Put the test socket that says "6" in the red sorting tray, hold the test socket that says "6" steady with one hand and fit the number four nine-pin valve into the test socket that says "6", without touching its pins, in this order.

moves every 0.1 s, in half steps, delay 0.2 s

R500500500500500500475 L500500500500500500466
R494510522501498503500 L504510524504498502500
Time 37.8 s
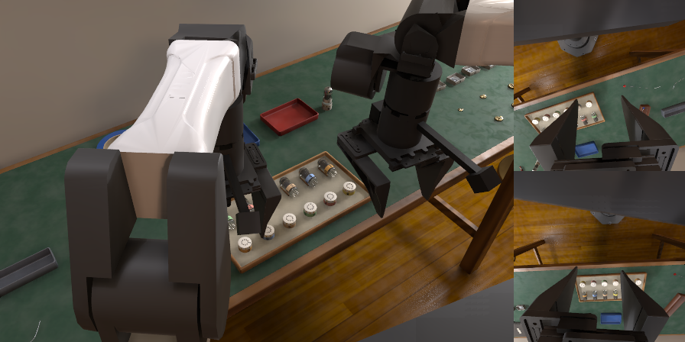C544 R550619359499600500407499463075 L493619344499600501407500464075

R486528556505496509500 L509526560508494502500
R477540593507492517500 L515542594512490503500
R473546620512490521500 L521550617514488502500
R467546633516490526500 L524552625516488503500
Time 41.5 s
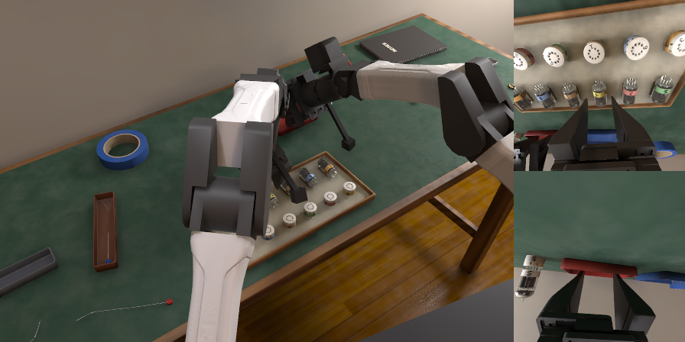C544 R519665469448564557424497435050 L504662408493595530417512445041

R514492444481512484500 L490530497
R512492439481514484500 L491526496
R510490438482516487500
R509490440485518490500
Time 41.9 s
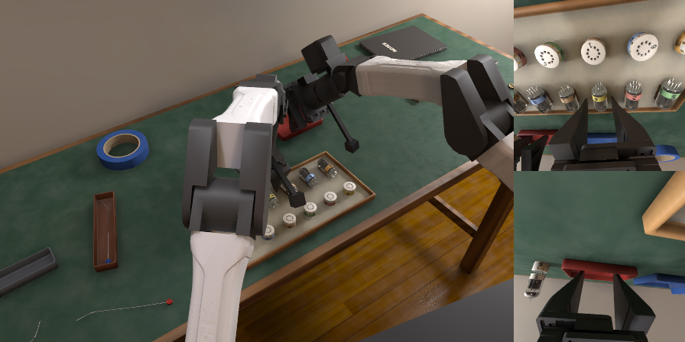C544 R522665463456573553420496440050 L503665409493595531418512445041

R509490444488518492500 L491522496496498503494
R505486453495514496500
R503484461500512500500 L493522497497498501494
R501484470502508501500
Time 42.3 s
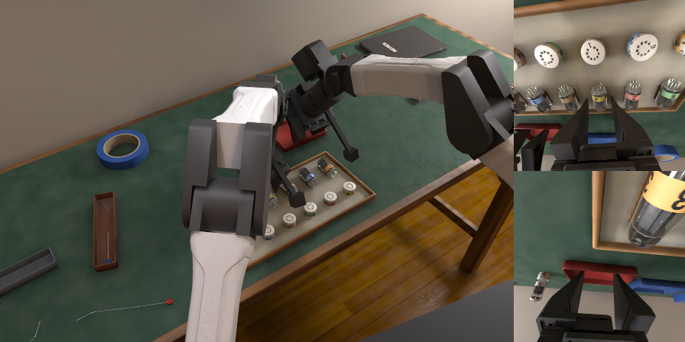C544 R523666452467580550414496449050 L503665409493595531418512445035

R500484478 L494522495497498501494
R497484488500502500500
R495482496498500499500 L494522495497498501494
R497470501496498498500
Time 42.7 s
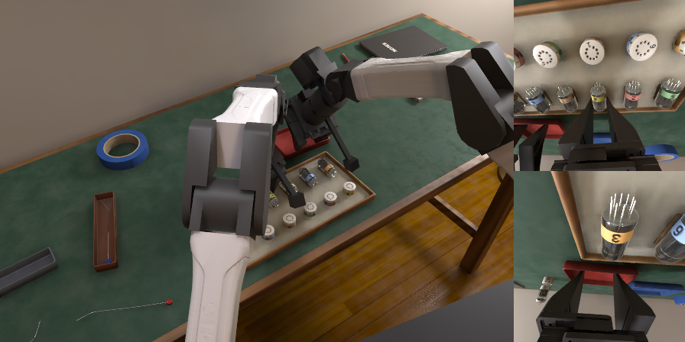C544 R524666446470581551411497454050 L503665409493595531418512445023

R498460504496494498500
R501452494496492498500
R510452485498492499500 L495522496497498501494
R511462486
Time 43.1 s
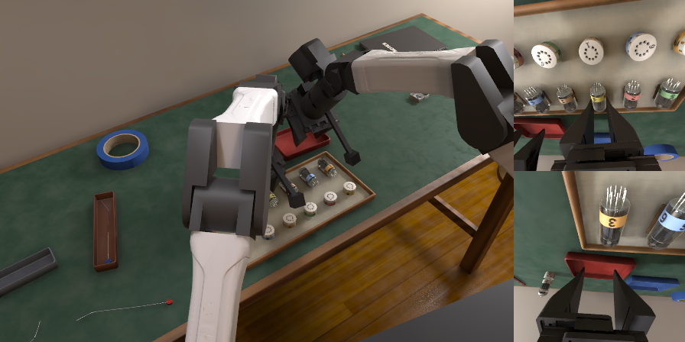C544 R524661446471582549412497453050 L503665409492595531418512444021

hold
hold
hold
hold
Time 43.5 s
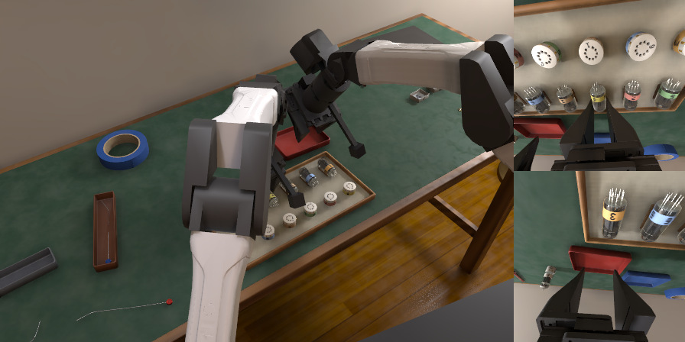C544 R525657444470583547413497451050 L503665409492595531418512444021

R500474500501498503494 L496466500500498500500
R500472496 L489418499503498499500
R502456477504500502500 L467406477504494502500
R503440453505504503500 L441420452507492503500
R487440421507508503500 L422444427507488503500
R465450397508512506500 L413466418506488505500
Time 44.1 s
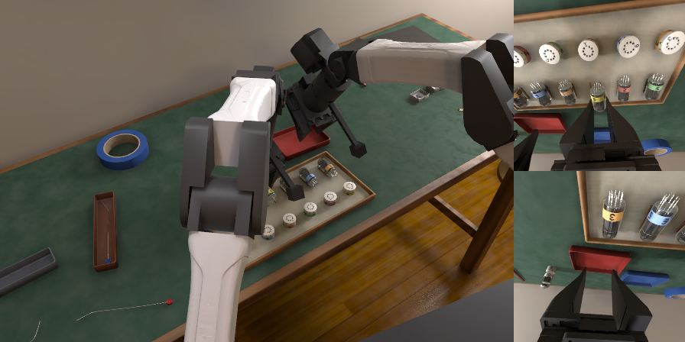C544 R525656443470583547413497450044 L501658406492595529418510443021

R452468383506514505500 L414486412505486504500
R450482383507516503500 L415502404500488504500
R455488383506518501500 L417508400497488505500
R459488382505518498500 L420508408497488505500
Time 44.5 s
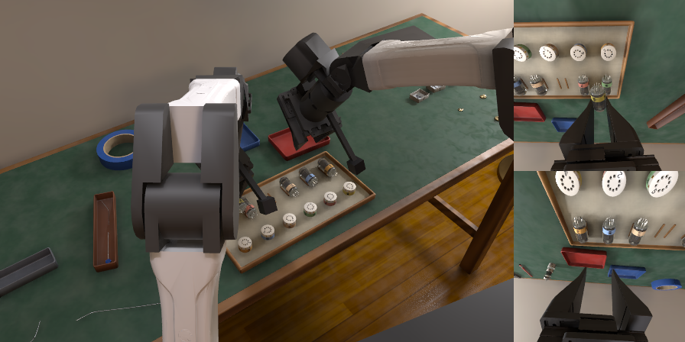C544 R520648424472582551410497456044 L485652391487595530423509437021

R454494384505518498500 L430522424503488504500
R448504386505518498500 L445542440503490504500
R448518401507516499500 L468560460499496502500
R457538419507512499500 L484564479496498500500
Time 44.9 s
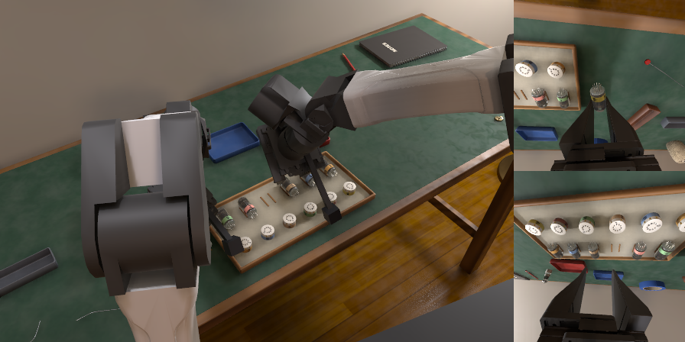C544 R511649400480581556406499466044 L470656372483595526429506430021

R481558448 L492554494
R499564475500504496500 L496544494
R506548496 L498530490
hold
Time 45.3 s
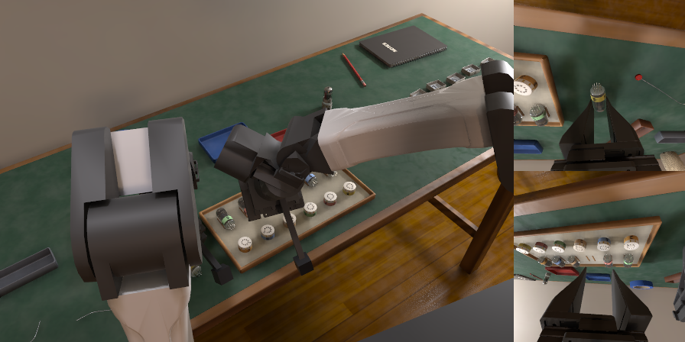C544 R502653385483578560404499474044 L466666368481595525431505428021

hold
hold
R505518503
hold
hold
L500500500500500500500
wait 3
R501510503507502503500 L498502499500500500519
R497506501514500509500
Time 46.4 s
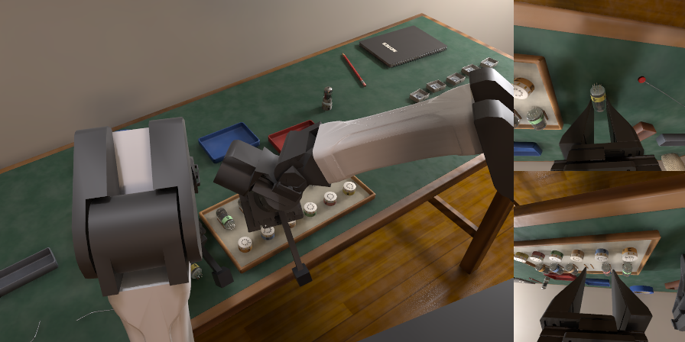C544 R502657384483579560403499474044 L466667368481595525430505428021

R501510503515500510500
R495510502516500512500 L500502500498500499500
R493518501514500509500 L498500499495500497500
R495526502509500504500 L496498498490502493500
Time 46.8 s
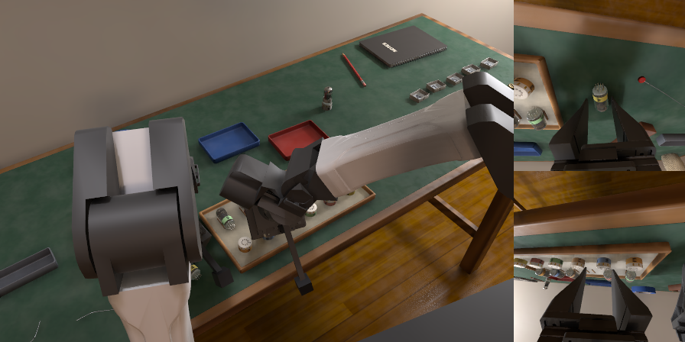C544 R503662384482574565403499474044 L466667368481595525430505428040

R496524503 L496496503483502485500
R502526501 L496498503476502477500
L499500502468504469500
L501502498463504462500
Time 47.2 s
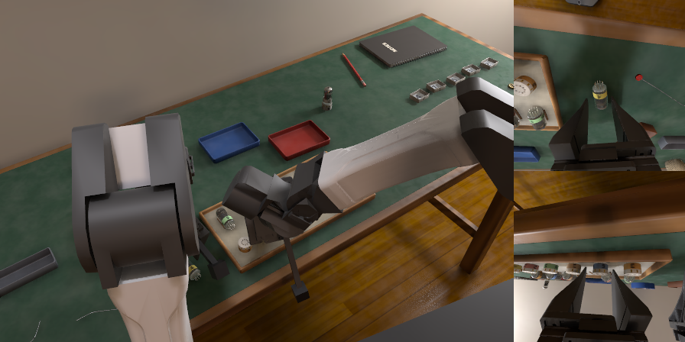C544 R501665385478570568403495475044 L466666368488598518430504428040

L501502498459504460500
R510524498502498492497 L499504497459504460500
L499506497466504466500
R508520497501500494497 L500510496471502473500
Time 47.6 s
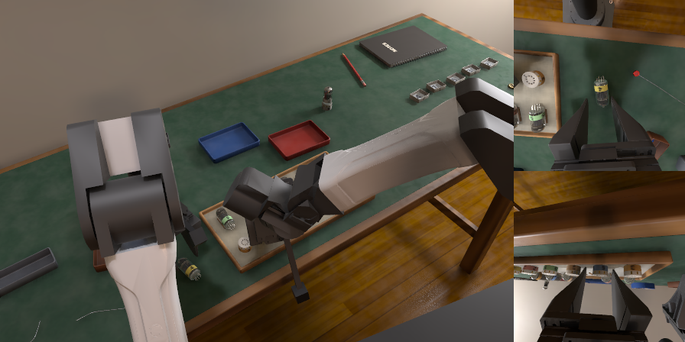C544 R502665384479570568403495475044 L466666368511599493429503430040

L502510496478500481500
R508520497500500496497 L502512496486500487500
L500508496
R506520496500498496497
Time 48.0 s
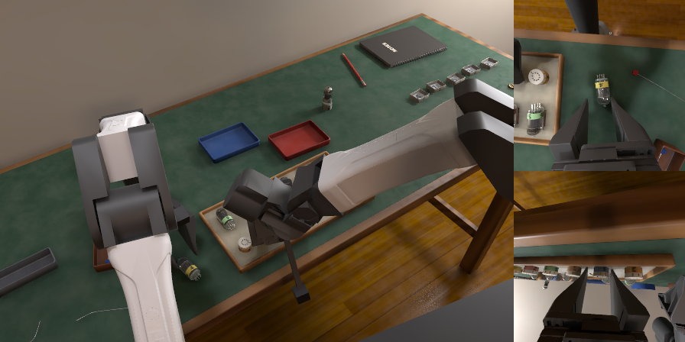C544 R502666385479570569403496475037 L466667368526594478429503430040

hold
R507520495500498496497
hold
R509520495499500493497
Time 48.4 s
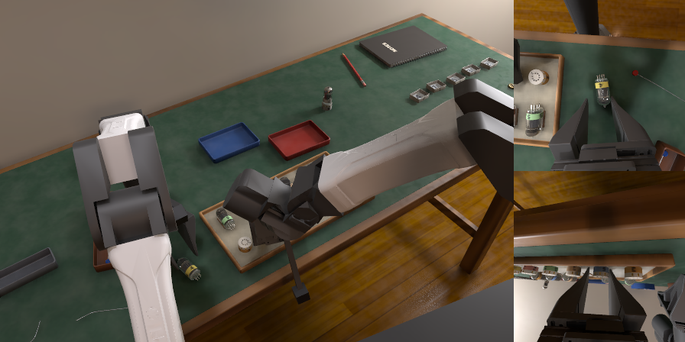C544 R502666385479570569403496474031 L466667368527593476429503430040

hold
R509520495498500495497
hold
R507520495498498495497
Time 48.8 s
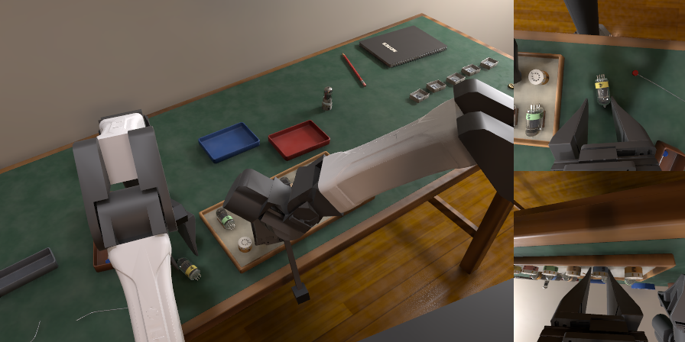C544 R502666385479569569403496475025 L466667368527593476429503430040

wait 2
L499500493
L497494488498498499500
L498494481496496498500
L499494479496498498500
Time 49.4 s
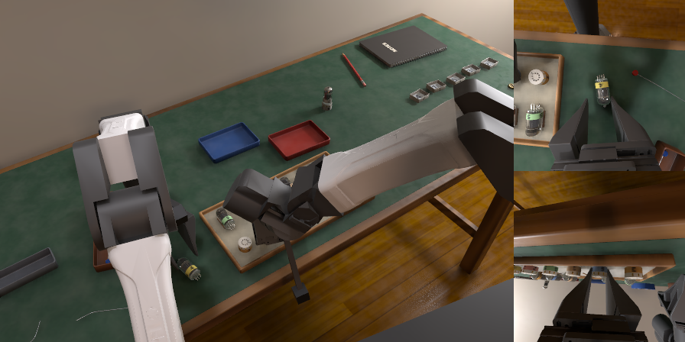C544 R502666385479569569403496475024 L466667368527593477429503430040

L497490492500498500500
hold
hold
L496488503504500502492
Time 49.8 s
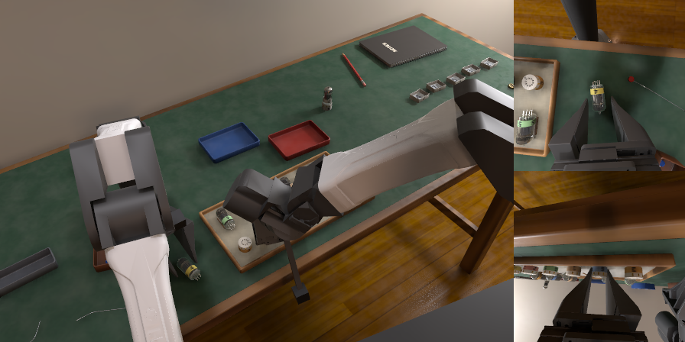C544 R502666385479569569403496475024 L466668365528592473429501429040

hold
hold
hold
L496488503504498502468
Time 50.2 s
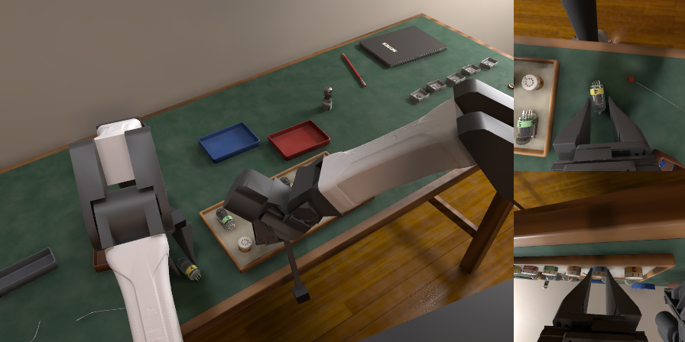C544 R502666385479569569403496475024 L466668365528592473429501429032

hold
L496490503
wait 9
R499470497500498500500 L507454499505504498500
R494422504499496502500 L521418503513510495500
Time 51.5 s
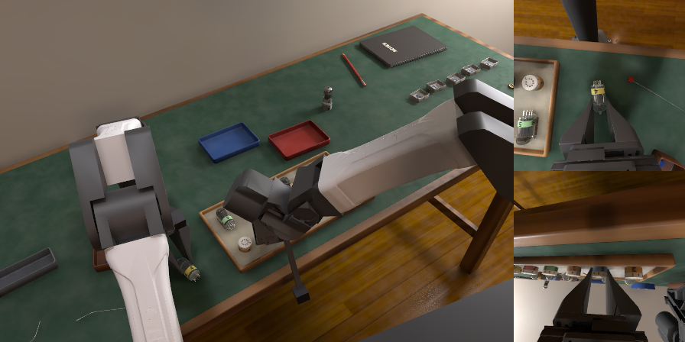C544 R502666385479569569403496475024 L466668365528592473430501429021

R498400532493486501500 L532406544538524494500
R498402564487472500500 L544418592563540493500
R506436603482462500500 L551432620575550492500
R512474623484454501500 L551434620575552492500
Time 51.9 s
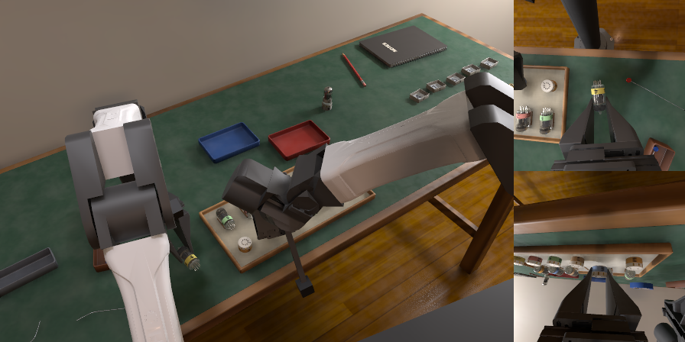C544 R503660386479572566404498471024 L469658367529594480425509435021

R515488625489448504500 L550434613571552495500
R512492623494446508500 L552432609571554496500
R512502621499444511500 L552436608572554497500
R520514620506444512500 L554444604572554499500
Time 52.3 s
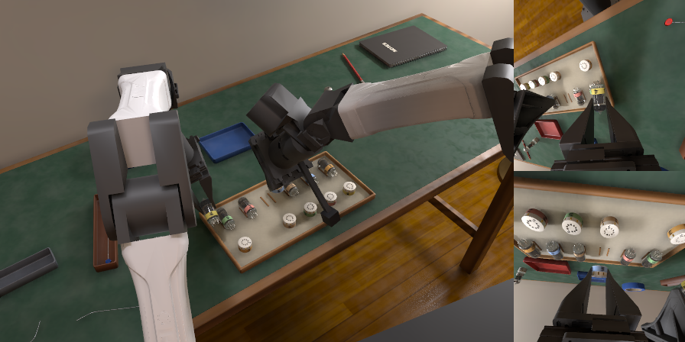C544 R506654407463579548417495445024 L478649388533593513411536473021

R525516619513444515500 L556472596566554501500
R526514617518448518500 L558492590564554502500
R525518605515460516500 L557504590564554502500
R524526589510474511500 L555514584561552503500
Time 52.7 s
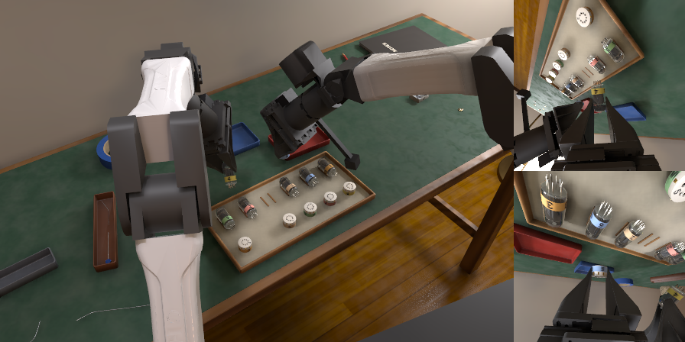C544 R510654429442575532444492417024 L488642407544582538410537523021

R519528567 L550518580557548505500
R513526542 L544516575553542506500
R506520520 L535514557540530504500
R503516508498498499500 L527508542530522503500
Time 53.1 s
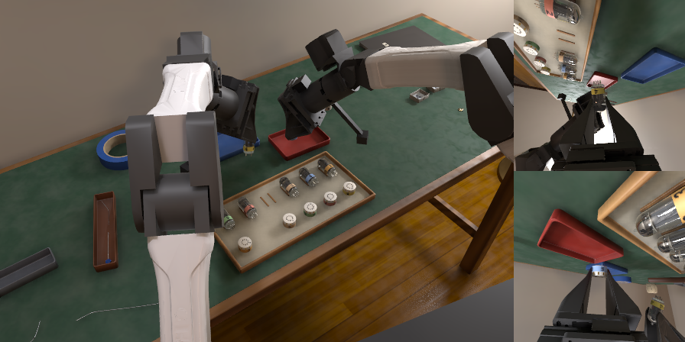C544 R515658447430567525462495408024 L498640427558560555426511567021

L516500526
hold
hold
L509504504503504499500
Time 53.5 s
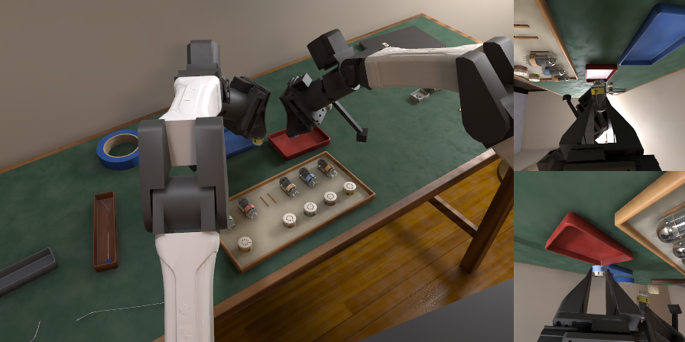C544 R516659449430567525462495408024 L501641433564553556434499575021

hold
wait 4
R498526490496496498496
R496538480495496497508
R499544479494498499500
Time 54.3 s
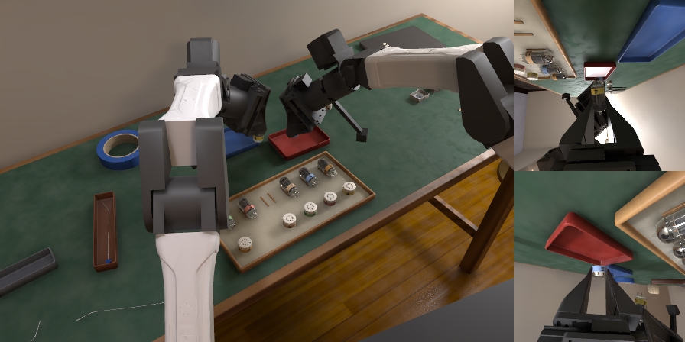C544 R515659449430567525462495407024 L501640434564552557435498576021

R495546478494498499500
R494546480
R492538485
R494534488
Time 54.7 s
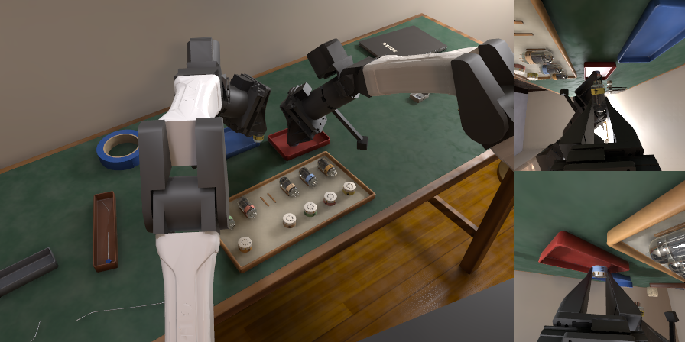C544 R515664447431568523463493407025 L501640434564552557435498576021

R495530491
hold
hold
hold
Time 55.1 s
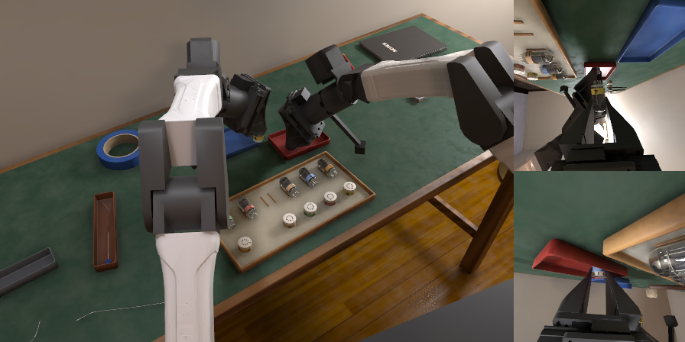C544 R515666446430568523463494407025 L501640434564552557435498576021

R499528488495498497510
R499528488495498497509
hold
hold
hold
